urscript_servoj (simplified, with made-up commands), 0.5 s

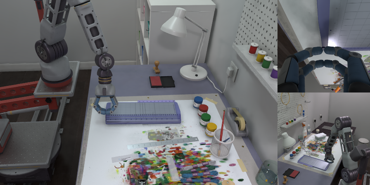R joints 39 21 136 -60 20 20, 599 -329 48, -2 -37 -93, 100 -4 0, 2, tips 18 -9 131, 18 9 131, -18 7 130, -18 -6 130. Torso joints 299. Base. Camera 677 -1245 853, 7 80 -60, 100 -7 2
servoj([0.6853, 0.3638, 2.3692, -1.0515, 0.3466, 0.3477])
rq_move(250)
set_thumb([0.018, -0.009, 0.131])
set_index([0.018, 0.009, 0.131])
set_middle([-0.018, 0.007, 0.130])
set_ring([-0.018, -0.006, 0.130])
set_torso([0.299])
set_base([0.000, 0.000, 0.0000])

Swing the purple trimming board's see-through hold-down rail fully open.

servoj([0.6644, 0.3549, 2.3797, -1.0505, 0.3501, 0.3586])
rq_move(241)
set_thumb([0.018, -0.011, 0.131])
set_index([0.018, 0.011, 0.131])
set_middle([-0.018, 0.009, 0.130])
set_ring([-0.018, -0.009, 0.131])
